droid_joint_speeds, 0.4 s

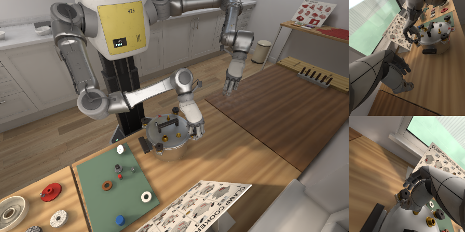R joints 55 20 -63 98 21 -98 87, 659 8 159, 0 0 -100, 98 -22 0, 40, tips 14 22 134, 26 79 136, 7 78 135, -11 43 69. L joints 71 80 -82 118 90 -35 -2, 603 271 232, 0 0 -100, -57 82 0, 32, tips 15 -27 135, 26 -74 136, 7 -75 136, -11 -43 71. Torso joints 801. Base. Camera 956 -342 703, -55 44 -71, 61 79 2

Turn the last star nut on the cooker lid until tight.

[0.09, 0.49, -0.08, 0.17, 0.71, 1.27, -1.59, 0.62, 0.001, 0.003, -0.001, 0.000, 0.000, 0.000, 0.000, 0.000, 0.000, 0.000, 0.001, 0.003, 0.00, 0.00, 0.00, 0.00, 0.01, 0.00, -0.01, 0.70, 0.000, 0.000, 0.000, 0.000, 0.000, 0.000, 0.000, 0.000, 0.000, 0.000, 0.000, 0.000, -0.002, 0.000, 0.000, 0.000]
